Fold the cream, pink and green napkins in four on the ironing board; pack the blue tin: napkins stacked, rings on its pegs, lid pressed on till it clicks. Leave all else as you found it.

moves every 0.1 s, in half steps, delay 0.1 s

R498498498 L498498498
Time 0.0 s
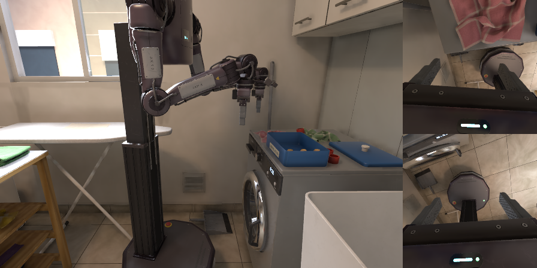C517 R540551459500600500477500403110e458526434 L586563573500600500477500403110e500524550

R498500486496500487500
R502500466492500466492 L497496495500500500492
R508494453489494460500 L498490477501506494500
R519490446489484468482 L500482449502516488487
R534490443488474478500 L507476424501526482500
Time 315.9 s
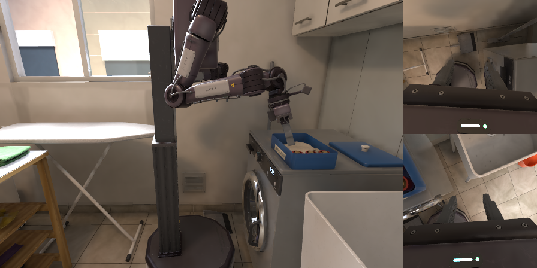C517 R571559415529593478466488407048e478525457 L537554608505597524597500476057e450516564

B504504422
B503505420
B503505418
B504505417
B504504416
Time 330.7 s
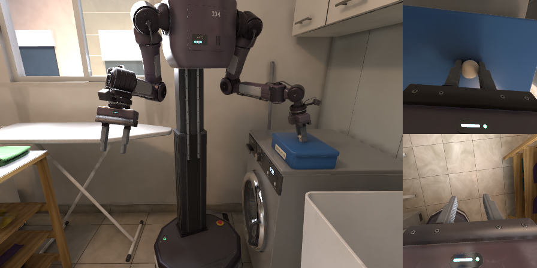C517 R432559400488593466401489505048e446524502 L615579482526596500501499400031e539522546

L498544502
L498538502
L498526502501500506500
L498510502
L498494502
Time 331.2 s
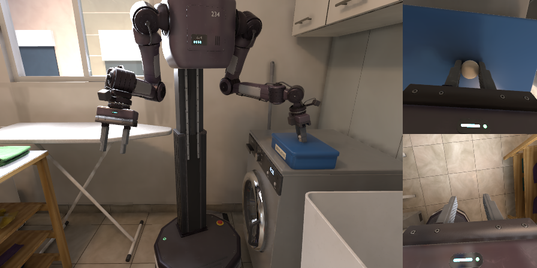C517 R432559400487593466401489505048e445524502 L615579482526597500501500400031e539522545

L498482502
L498480502
L498484502
hold
hold
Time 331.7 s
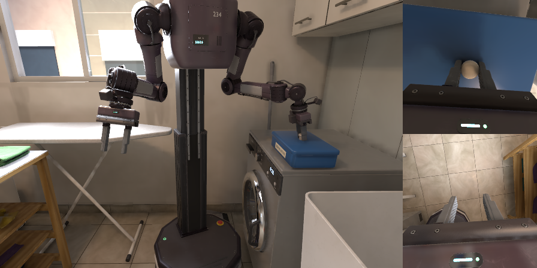C517 R433559400487593466401488505048e446525502 L615577482524597501501501400031e540522546

hold
L500502500
L500508500498500500521
L498506502
hold
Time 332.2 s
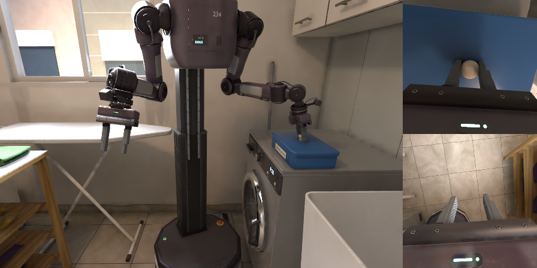C517 R433559400487593466401488505048e446525502 L615579482524597501501501400031e539522546

hold
hold
hold
L498496502500500500504
L496468499
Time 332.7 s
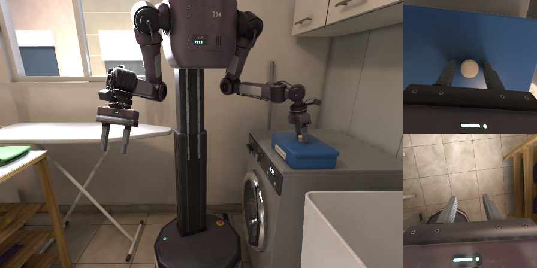C517 R432559400487593466401488505048e446525502 L615578482524597500501500400056e538522545

L496438499
L508422501
L524420502
L538420500
L543426499
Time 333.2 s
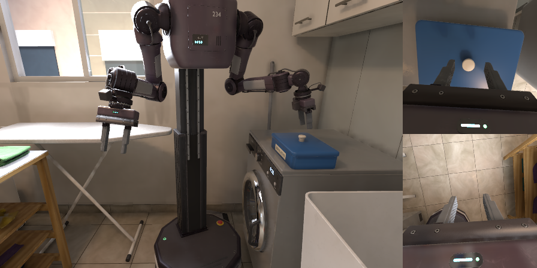C517 R432559400487593466401488505048e446525502 L618561482524597500501500400056e545522548

L528454501
L510484502
hold
hold
hold
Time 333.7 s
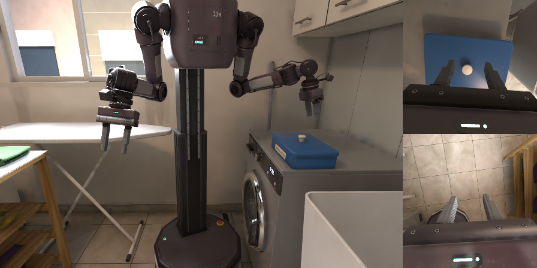C517 R433559400487593466401488505048e446525502 L623553482524597500501500400056e551524544

hold
hold
hold
hold
hold
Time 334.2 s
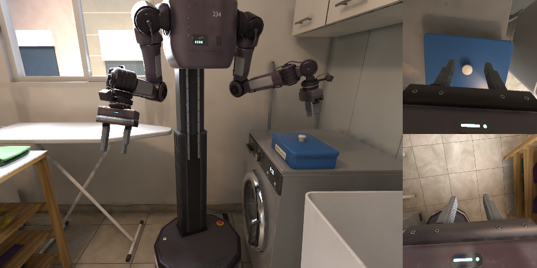C517 R433559400487593466401488505048e446525502 L623553482524597500501500400056e551524544

hold
hold
hold
hold
hold
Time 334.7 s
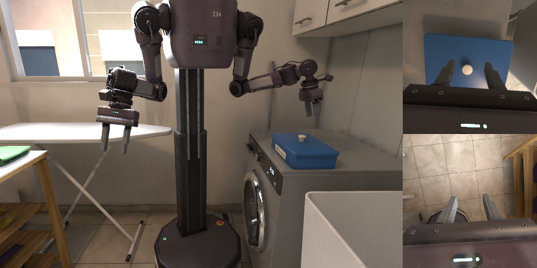C517 R432559400487593466401488505048e446525502 L623553482524597500501500400056e551524544

done
